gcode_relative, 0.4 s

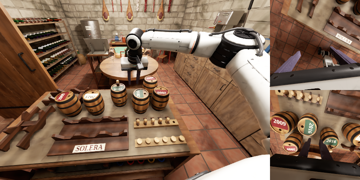R 597 -172 248, 30 -5 -95, 22 98 1, 35. L 320 390 270, 0 0 -100, 34 -94 0, 128. Base. Head -19 39. Camera 151 -28 560, 74 -26 -63, -33 -94 0

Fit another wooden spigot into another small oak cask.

T1 G91 G1 X-83.8 Y-63.1 Z-37.7 A1.5 B7.0 C-1.1 S35.5
